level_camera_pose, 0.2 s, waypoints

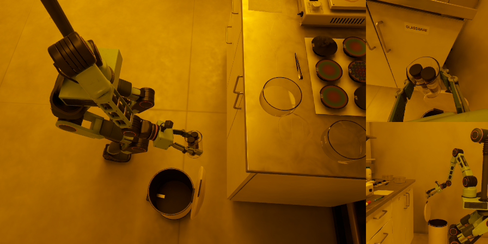R 26 1029 353, 85 51 -9, 13 -37 -92, 68. Camera 1772, -2 91 40, 100 3 0
R506757338585551491513463408068

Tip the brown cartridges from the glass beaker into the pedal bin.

R496764328587548489523440423049
